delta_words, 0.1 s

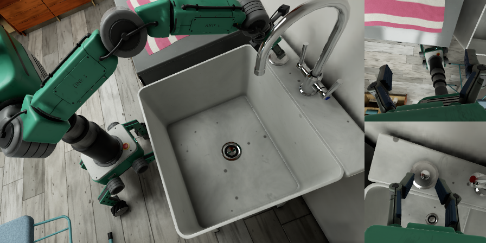R 196 616 555, 46 87 20, 40 0 -92, 42. L -314 381 765, 0 100 0, 62 0 -79, 116. Base. Camera 977, -19 87 45, 98 21 0

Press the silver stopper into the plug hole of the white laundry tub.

R right 11 down 18 away 5 tipaway 0 close 3 L right 1
